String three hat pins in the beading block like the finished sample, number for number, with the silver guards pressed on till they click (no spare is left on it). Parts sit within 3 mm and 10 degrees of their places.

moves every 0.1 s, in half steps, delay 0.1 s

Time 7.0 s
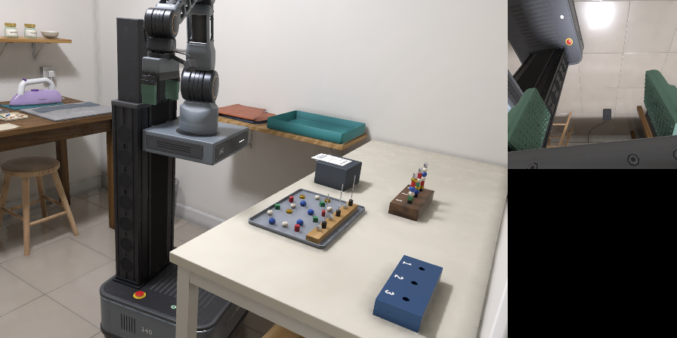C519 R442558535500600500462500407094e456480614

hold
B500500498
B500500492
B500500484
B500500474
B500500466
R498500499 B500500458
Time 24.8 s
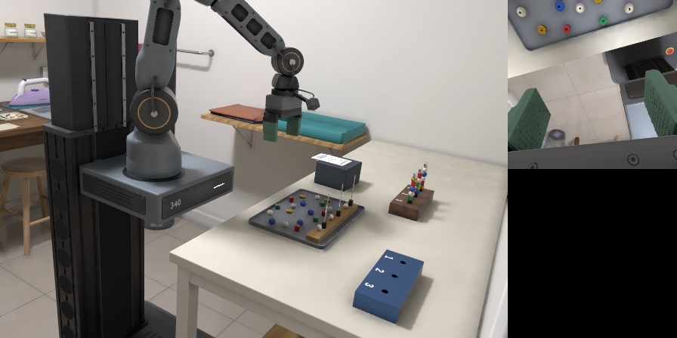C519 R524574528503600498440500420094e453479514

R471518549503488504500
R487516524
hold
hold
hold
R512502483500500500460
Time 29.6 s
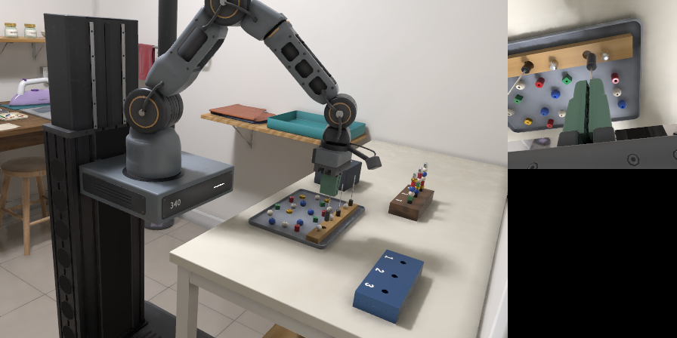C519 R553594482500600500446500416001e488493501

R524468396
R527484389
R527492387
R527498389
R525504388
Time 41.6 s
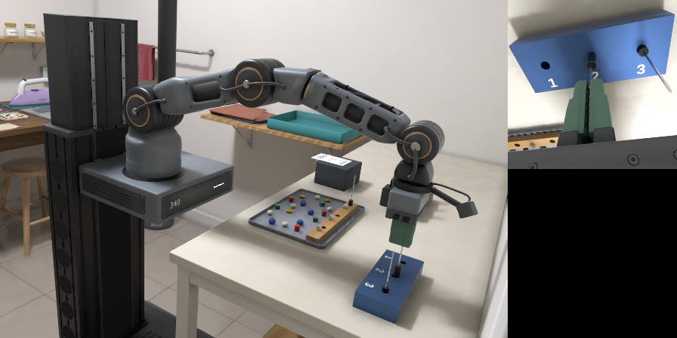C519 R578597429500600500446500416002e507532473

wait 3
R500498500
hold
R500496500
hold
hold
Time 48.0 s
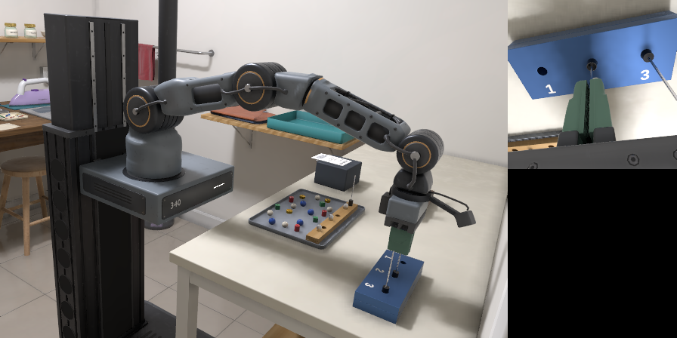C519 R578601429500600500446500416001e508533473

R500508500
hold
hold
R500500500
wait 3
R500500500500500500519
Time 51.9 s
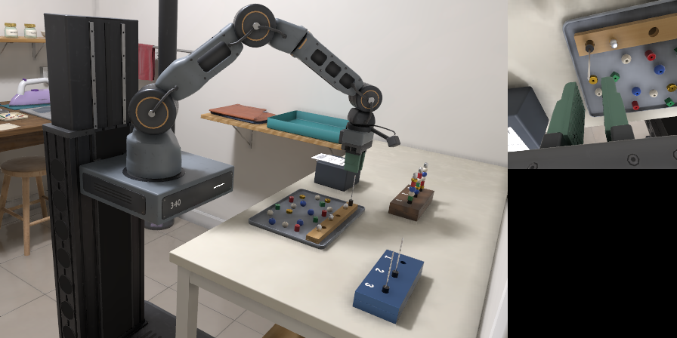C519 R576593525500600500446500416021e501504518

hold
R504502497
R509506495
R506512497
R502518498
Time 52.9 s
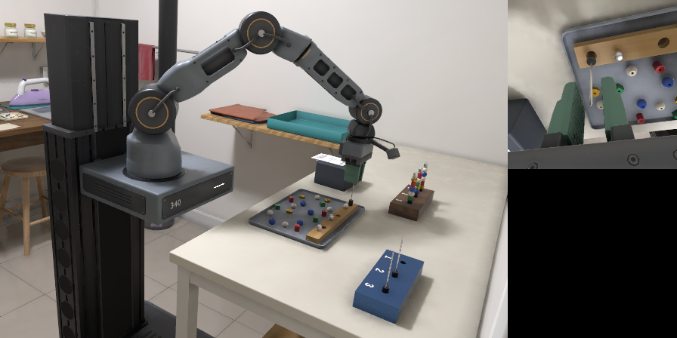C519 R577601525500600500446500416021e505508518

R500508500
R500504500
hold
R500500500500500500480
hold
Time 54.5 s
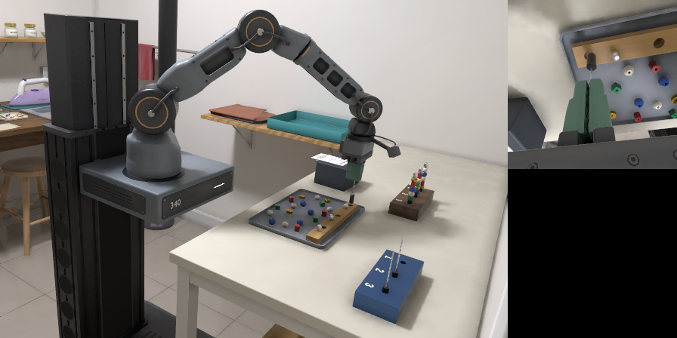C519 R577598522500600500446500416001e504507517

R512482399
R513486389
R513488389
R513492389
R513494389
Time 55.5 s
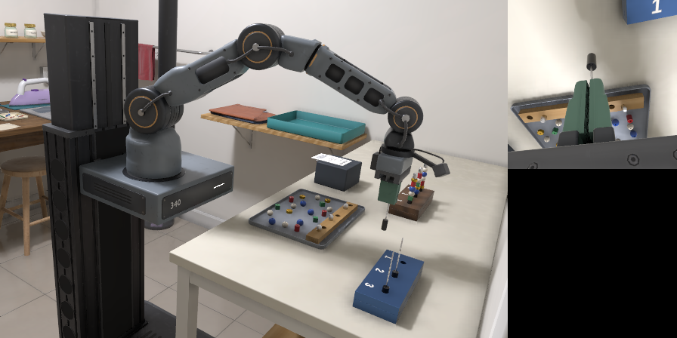C519 R584593467500600500446500416001e507516492

R512508397
R509514418
R506518442
R504512472
R501504490
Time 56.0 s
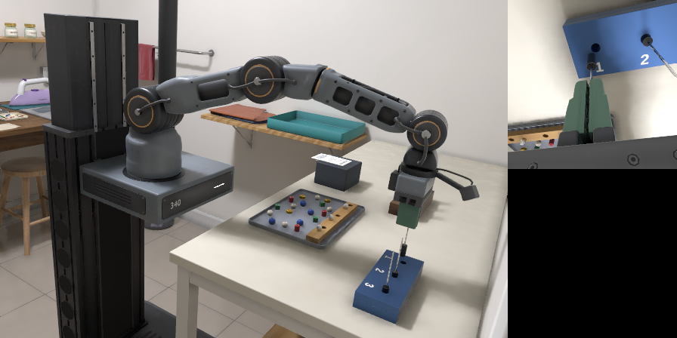C519 R586595444500600500446500416001e511532481

hold
hold
hold
R502504500
R502510500
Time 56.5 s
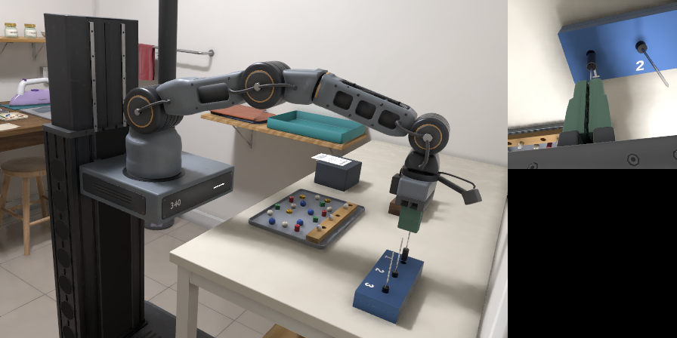C519 R586596443500600500446500416001e511533480

R502512500
R500512500
R500512500
R500514500
R500514500
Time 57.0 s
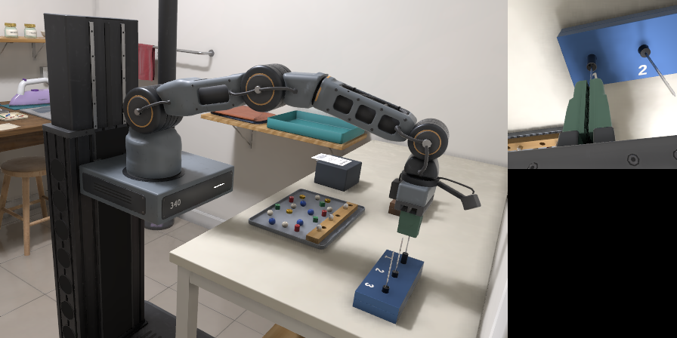C519 R586599443500600500446500416001e512534480

R500510500
R500512500
R500510498
R500506500
hold
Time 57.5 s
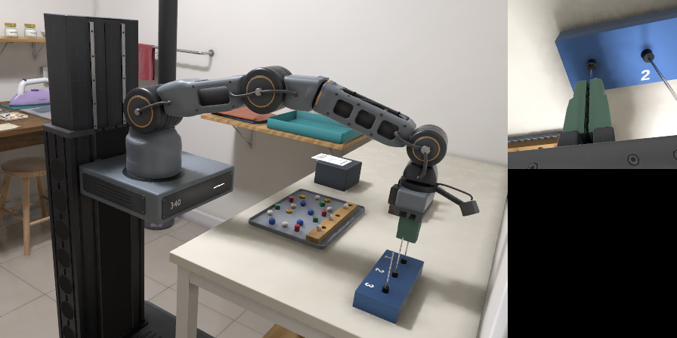C519 R586601443500600500446500416001e512536480

hold
R500504500500500500524
hold
hold
hold
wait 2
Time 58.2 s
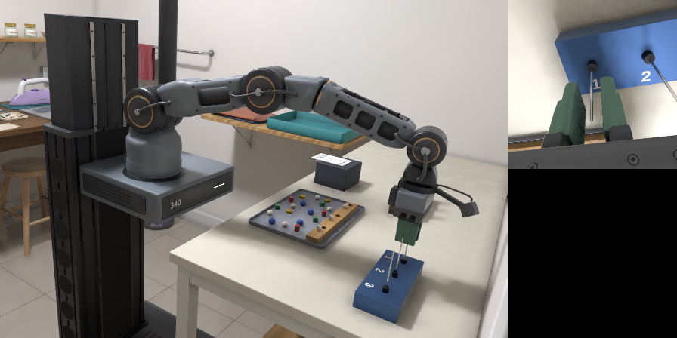C519 R586602443500600500446500416024e512536480

R500488500
R500464500
R497448504
R497450510
R488466529
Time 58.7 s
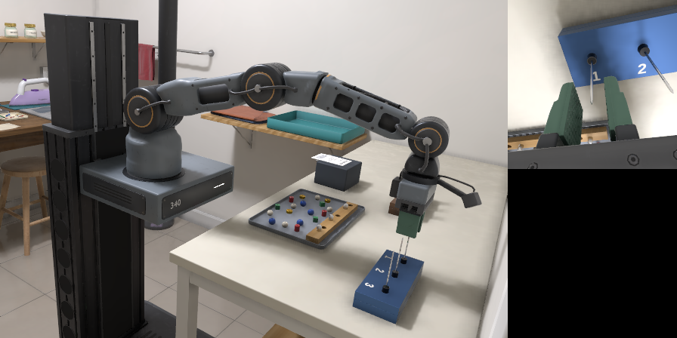C519 R586596443500600500446500416025e511533480

R476484555
R465498582
R459508595
R458514601
R456516603
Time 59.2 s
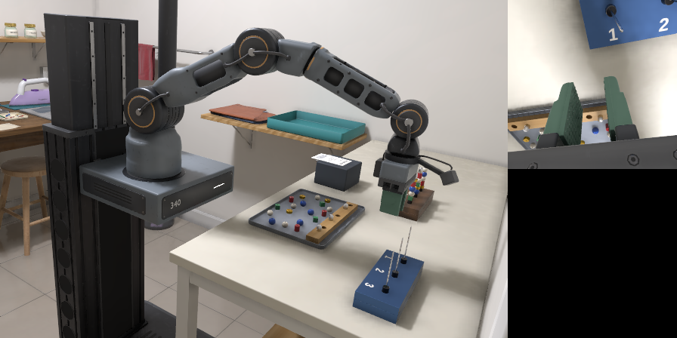C519 R580592458500600500446500416025e505515488

R456518603
R456518601
R456520601
R456522601
R458524599
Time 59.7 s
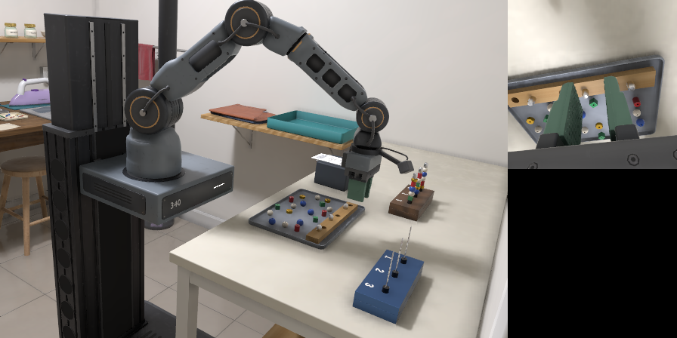C519 R569597485500600500446500416025e498502501

R458524599
R458524601
R458526599
R459528597
R459532597
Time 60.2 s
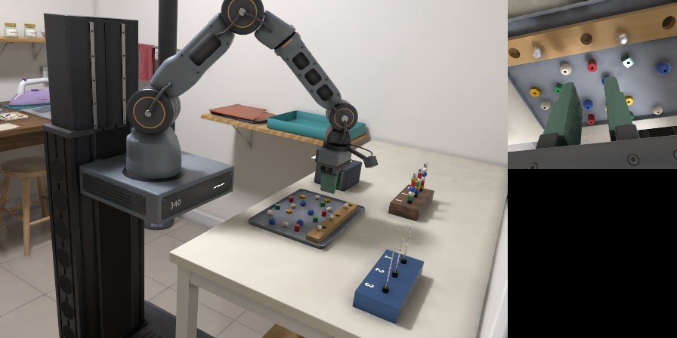C519 R558603512500600500446500416025e494497512

R459534597
R461538594
R467538578
R476538555
R486528530
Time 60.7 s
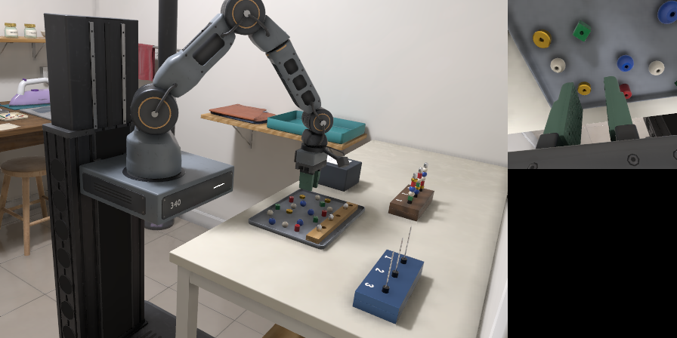C519 R548612536500600500446500416025e494498524

R494514513
hold
hold
hold
hold
R500514498
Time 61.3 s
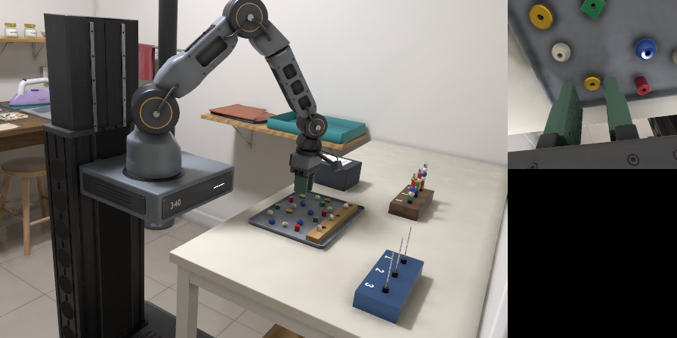C519 R546616540500600500446500416025e495500526

R500526498
R500526500
R500516500
R500510500
hold
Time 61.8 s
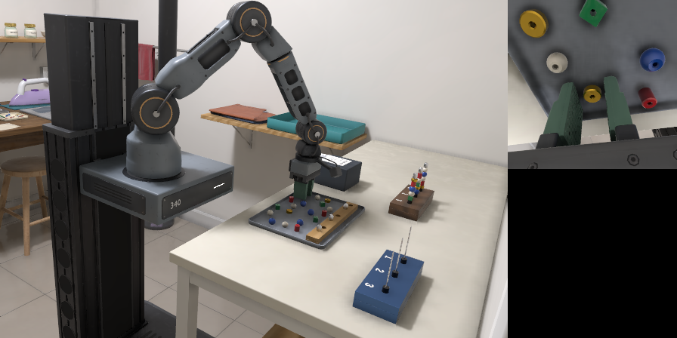C519 R546621540500600500446500416025e497502527

hold
R500500500500502500485
hold
hold
hold
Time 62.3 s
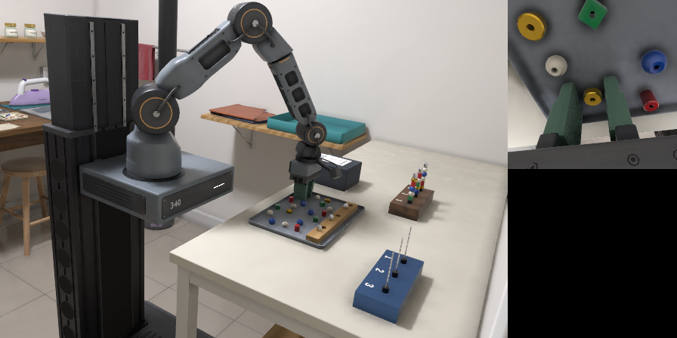C519 R547621540500600500445500417025e498503527

hold
hold
R500496500
R500480500500500500494
R501464496
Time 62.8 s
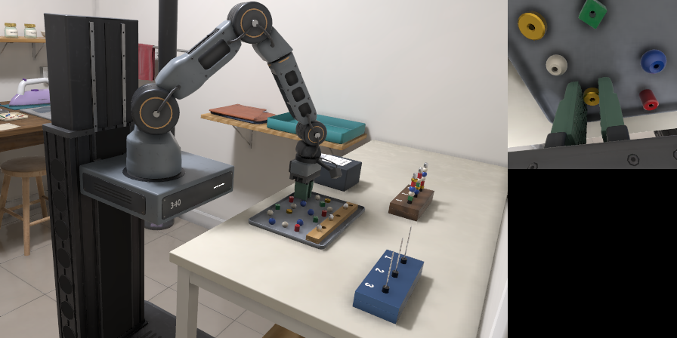C519 R547621540500600500445500417016e498503527

R507460481
R515462462
R528464439
R535464420
R539466408
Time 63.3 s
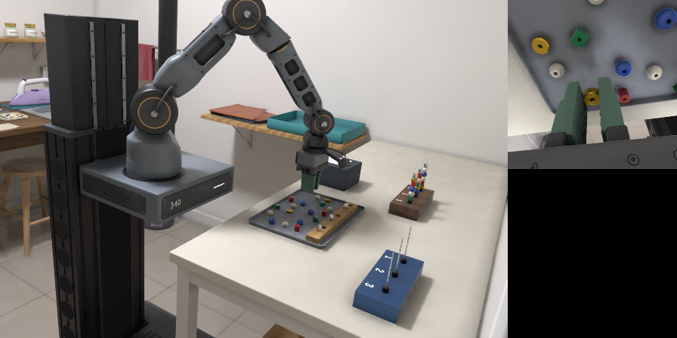C519 R550611530500600501445500417016e494498522

R539466406
R539468406
R539470406
R541472405
R541472405
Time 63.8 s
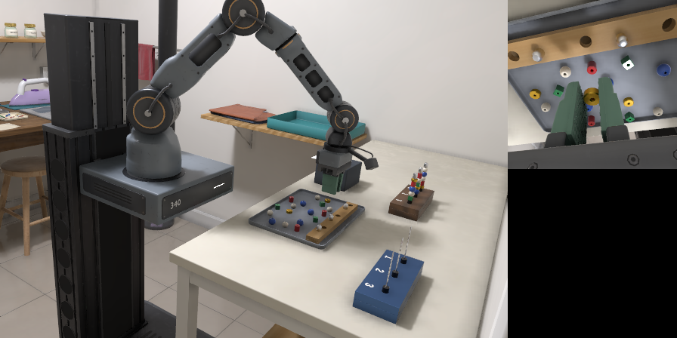C519 R560603506500600501445500417016e495498511

R541472405
R539474404
R539474404
R541476405
R541476407
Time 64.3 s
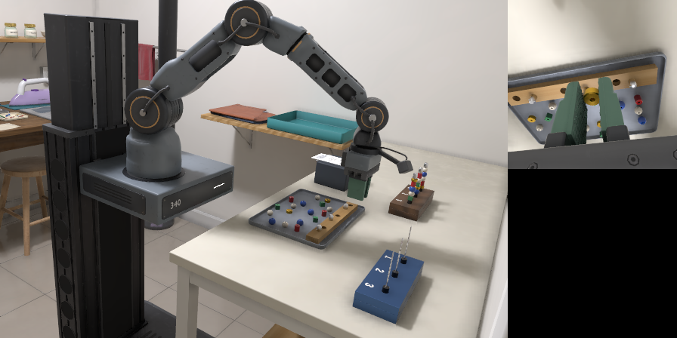C519 R571595481500600500445500417016e499503500

R541476405
R541478405
R541480405
R539484406
R538488412
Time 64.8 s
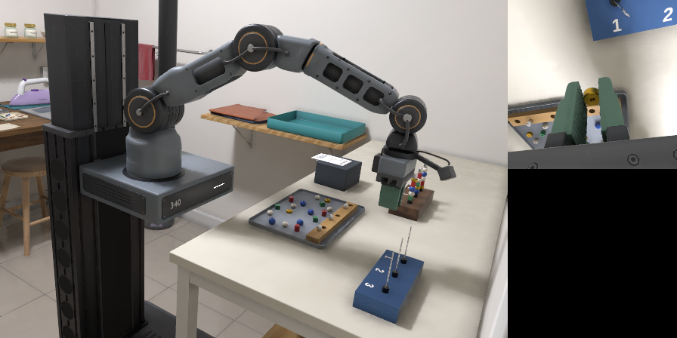C519 R581590456500600500445500417016e505515488

R532496428
R523502449
R512504473
hold
hold
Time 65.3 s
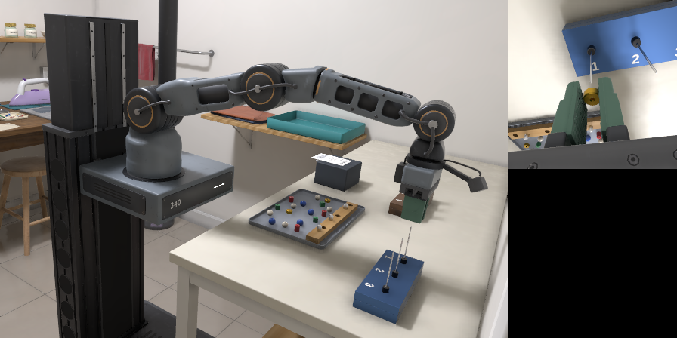C519 R587590442500600500445500417016e511534480

hold
hold
hold
R500504502
R500508502
R500512502
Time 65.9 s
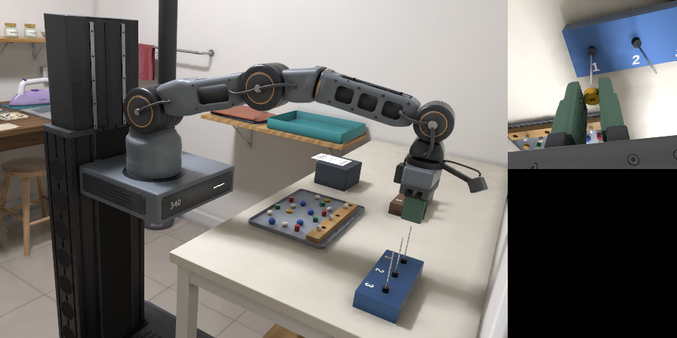C519 R587590442500600500445500417016e511534480

R500512502
R500512502
R500512500
R500512500
R500512500
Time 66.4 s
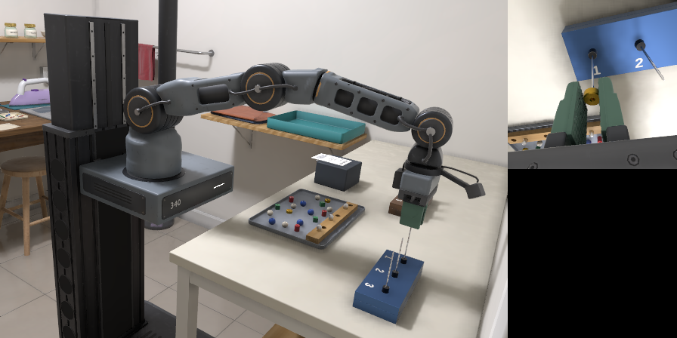C519 R587593442500600500445500417016e511534480

R500508500
hold
hold
hold
R500518500
R500534500
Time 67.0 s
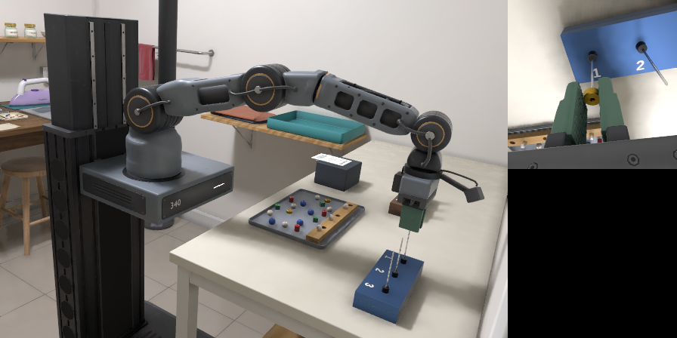C519 R587595442500600500445500417016e512534480

R500546500
R500544498
R500544500
R500540500500498500510
R500526500500498500508
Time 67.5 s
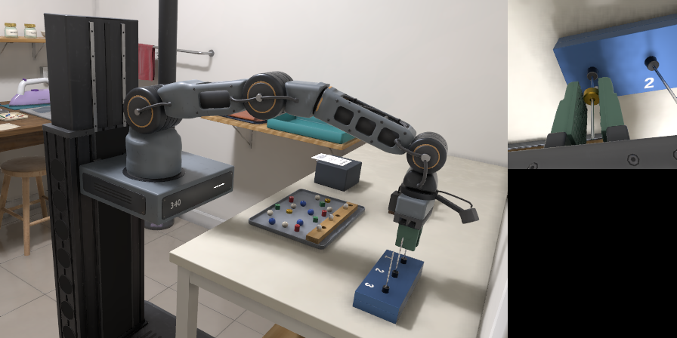C519 R587606442500600500445500417016e512538479

hold
hold
R500496500
R500478500
R500454500
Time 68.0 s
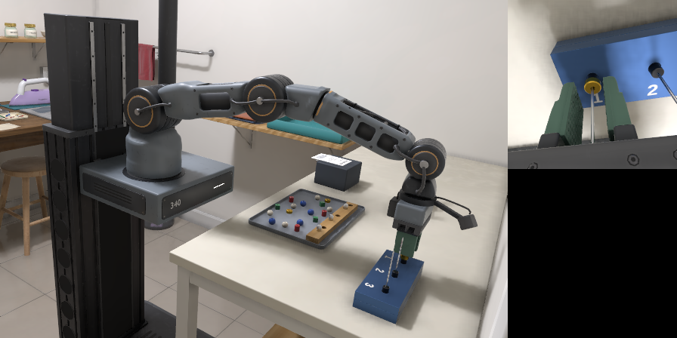C519 R587608442500600500445500416024e513540479

R500432500
R498426502500500500497
R491436507
R479458517500498500500
R461484533500496500500
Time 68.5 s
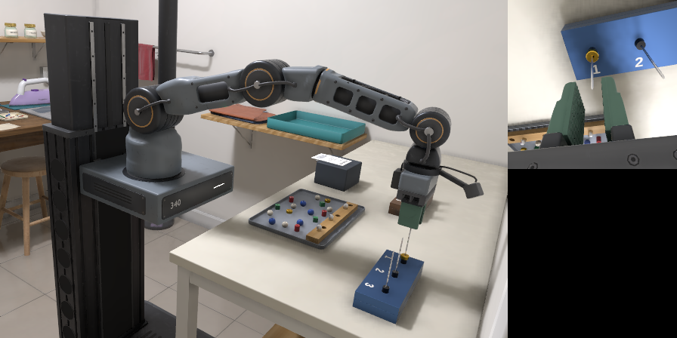C519 R586592443500600500446500416021e511532480

R443502547500494500500
R429516559500492500500
R425524565502490502500
R422532566502490502500
R423536564500492502500
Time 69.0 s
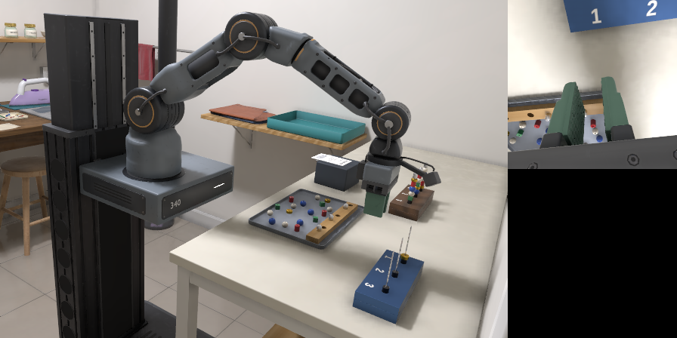C519 R570594457500600500451500413021e501509487

R421538564500492500500
R423540564502490500500
R423544562502490502500
R427546563500492502500
R429546559500492502500
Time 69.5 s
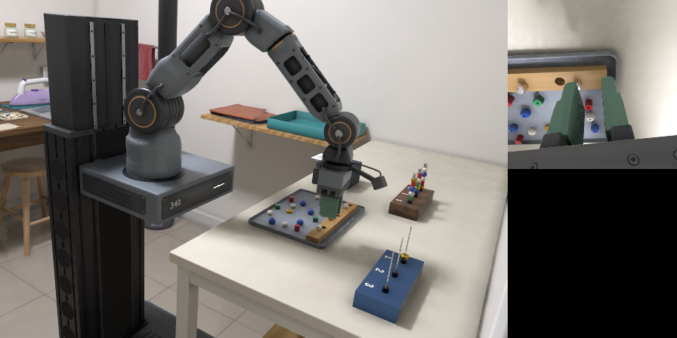C519 R550605474500600500459500409021e492498495

R434548556500492500500
R450544542502494500500
R466538530502496500500
R482522514
R493508505
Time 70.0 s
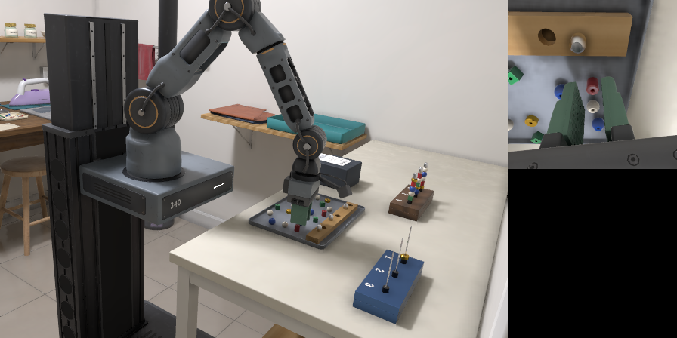C519 R537616485500600500464500407021e490496499

hold
hold
R500514500
R500526498
R500526498
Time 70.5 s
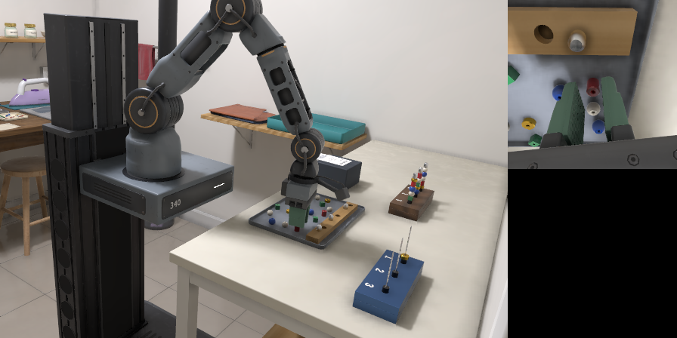C519 R537618485500600500464500407021e491496499

R500518500
R500510500
hold
R500502500
R500500500500500500488
hold
R500500500
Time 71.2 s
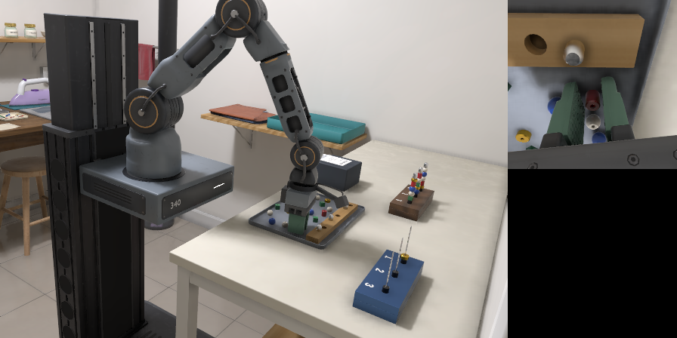C519 R537621485500600500464500407021e494499498

hold
hold
hold
R500496500
R500480500500500500496
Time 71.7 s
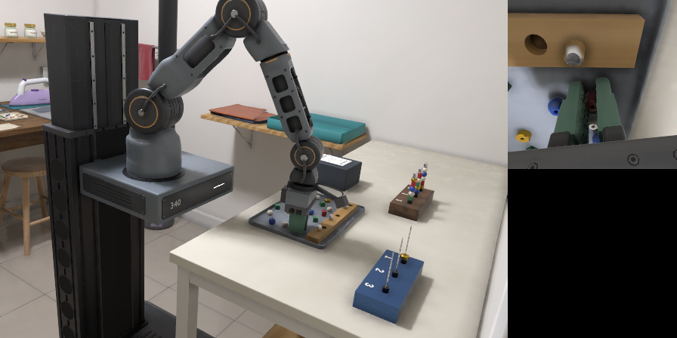C519 R537621485500600500464500407012e494499498

R503460496
R516450484500502500500
R534450470500504500500
R557450453500506502500
R571450441500508500500
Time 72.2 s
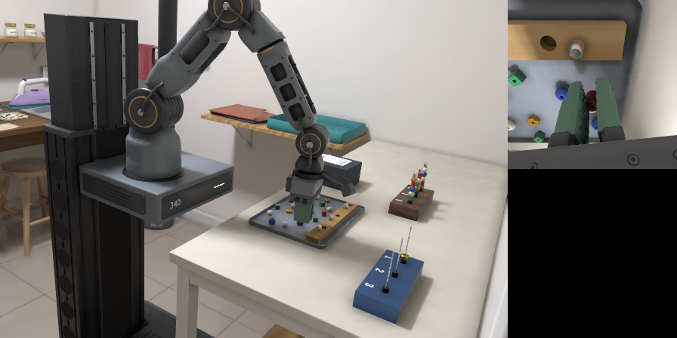C519 R540612482500600500462500407012e490495498

R578450434500510500500
R580452432500510500500
R580454432498510500500
R580458432498510500500
R582458430500510500500
